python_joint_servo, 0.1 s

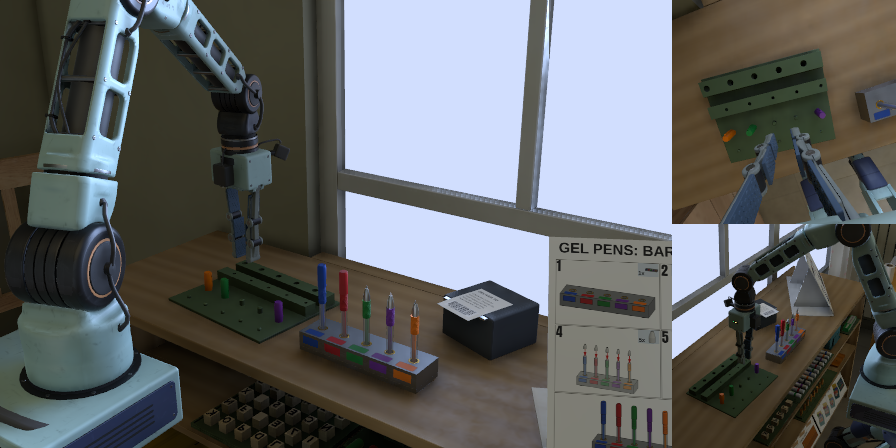R joints -17 21 -5 108 2 51 19, 475 101 128, 0 0 -100, -14 -99 0, 24. Torso joints 284. Camera -509 -759 644, 78 52 -34, 56 -83 -1
arm.servo_j([-0.293, 0.374, -0.082, 1.878, 0.033, 0.891, 0.333])
arm.gripper.move(0.024)
torso.move(0.284)

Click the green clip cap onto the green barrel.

arm.servo_j([-0.361, 0.449, -0.064, 1.837, 0.033, 0.851, 0.426])
